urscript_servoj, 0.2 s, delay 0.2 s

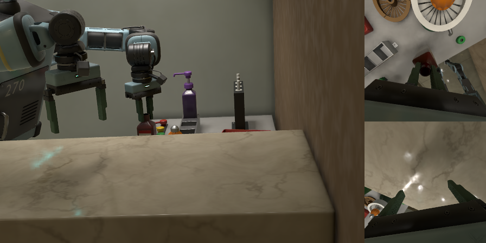R joints 125 54 -89 75 -85 103 -128, 552 -420 359, 0 1 -100, -50 -86 0, 110. L joints 101 38 -85 111 82 -92 41, 450 149 193, 0 0 -100, -52 -85 0, 25. Torso joints 447. Base. Camera 1201 -1462 705, -35 89 -29, 94 34 -7
servoj([2.1840, 0.9454, -1.5584, 1.3142, -1.4810, 1.8009, -2.2332]) # right
rq_move(0) # right
servoj([1.7695, 0.6614, -1.4780, 1.9335, 1.4281, -1.6029, 0.7109]) # left
rq_move(197) # left
set_torso([0.447])
set_base([0.000, 0.000, 0.0000])

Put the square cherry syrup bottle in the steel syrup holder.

servoj([2.1783, 0.9460, -1.5604, 1.3144, -1.4813, 1.7969, -2.2339]) # right
servoj([1.8601, 0.8422, -1.4221, 1.9415, 1.5449, -1.6777, 0.0765]) # left
rq_move(211) # left
set_torso([0.449])
